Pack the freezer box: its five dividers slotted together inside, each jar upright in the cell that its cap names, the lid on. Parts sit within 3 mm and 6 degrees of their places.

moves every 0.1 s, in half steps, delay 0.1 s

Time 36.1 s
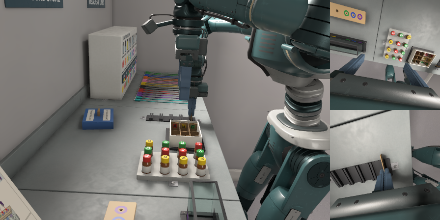C519 R530601533500600500600500499000e545515601 L512546418500600500500500600110e558504359

R496442489500492500500
R495438476500482500500
R491460459502460499500
R487486443502442499500e447486445
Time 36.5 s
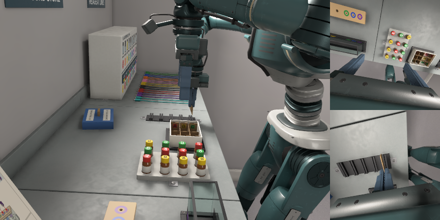C519 R530588530500600500600500510001e542510598 L512546418500600500500500600110e558504359

R486500435500436500500e444490438 Le500498500
R484502431500434500500e447496434
R484504431497434499500e453498432
R486504430499434498500
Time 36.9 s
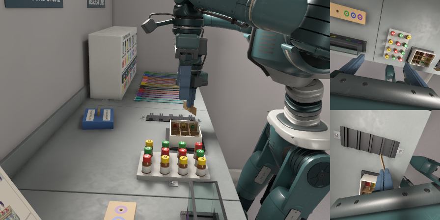C519 R526588515500600501583500556000e530508584 L512546418500600500500500600110e558504359

R484502431500434500500
R485504433498434501500
R487502437498438501500
R489502444500446500500
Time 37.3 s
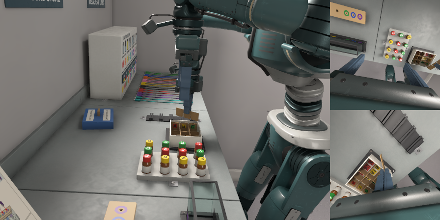C519 R523589501500600500546500589000e523509569 L512546418500600500500500600110e558504359

R491502460500462500500
R495502476498476501500
R498500490498488501500
hold
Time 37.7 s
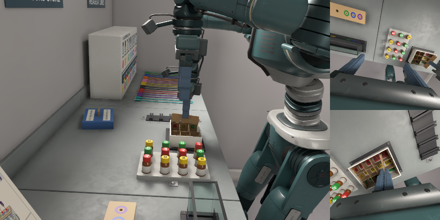C519 R522589493500600500522500598000e521510563 L512546418500600500500500600110e558504359

hold
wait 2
R498508501
R498516501500498500500
R498516501499490498500
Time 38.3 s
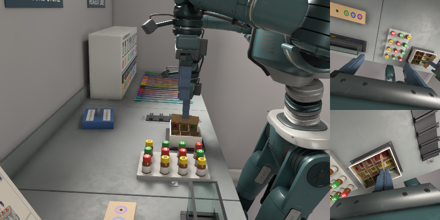C519 R521590493500600500522500598000e521510563 L512546418500600500500500600110e558504359

R498510501500482500500
R500508500500478500500
R502508499500476500500
R500510500500484500500
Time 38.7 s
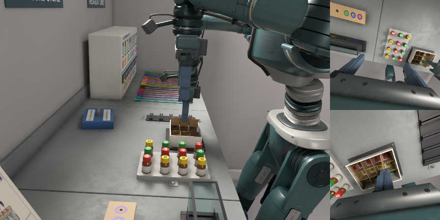C519 R521593493500600500508500600000e521512563 L512546418500600500500500600110e558504359

R500514500500490500500
R500524500
R500532500
R500534500
